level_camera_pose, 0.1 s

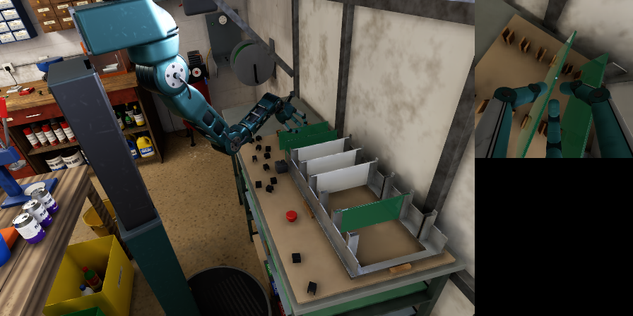R 201 645 1131, 63 77 12, 19 0 -98, 22, tips 0 -20 153, 16 9 153, -17 10 152. Base. Camera 766, -8 57 82, 99 14 0
R550661533563577512519500402022t500500500i500500500m500500500 B500500500

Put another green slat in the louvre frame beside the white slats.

R550664533563577512519500402016t500504500i496498500m502499501
